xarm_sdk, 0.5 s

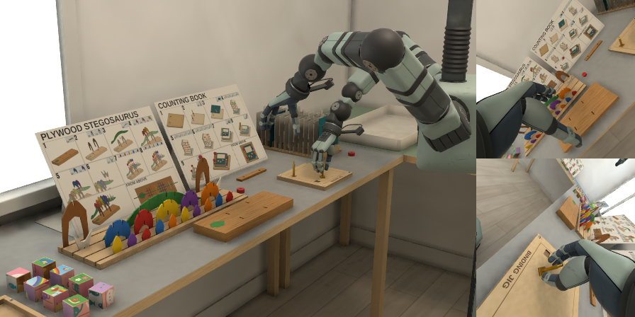R 418 -230 46, 0 1 -100, 50 87 1, 20, tips 13 23 104, 20 55 105, 5 56 106, -8 34 56. L 482 131 266, 1 0 -100, -91 41 -1, 81, tips 13 10 103, 18 -89 104, 3 -89 105, -11 -90 102. Base. Camera 144 1756 694, 26 -92 -30, -96 -27 0
right.set_servo_cartesian([418.5, -230.0, 46.4, 179.6, -0.3, 150.1])
right.set_gripper_position(208)
right.move_thumb(12.6, 23.5, 104.1)
right.move_index(19.8, 55.4, 105.3)
right.move_middle(5.3, 56.1, 105.7)
right.move_ring(-8.4, 33.8, 55.8)
left.set_servo_cartesian([482.3, 130.9, 265.6, -179.6, 0.2, -114.5])
left.set_gripper_position(850)
left.move_thumb(12.6, 10.3, 103.3)
left.move_index(17.8, -89.0, 104.3)
left.move_middle(3.4, -89.5, 105.3)
left.move_ring(-10.6, -90.1, 102.1)
base.move(0.0, 0.0, 0.0)

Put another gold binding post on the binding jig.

right.set_servo_cartesian([418.8, -230.0, 35.8, 179.9, 0.0, 150.1])
right.set_gripper_position(77)
right.move_thumb(12.7, 28.6, 104.1)
right.move_index(19.9, 47.9, 105.4)
right.move_middle(5.3, 47.2, 105.0)
right.move_ring(-8.4, 34.5, 55.3)
left.set_servo_cartesian([482.5, 130.9, 265.6, -179.6, 0.1, -114.5])
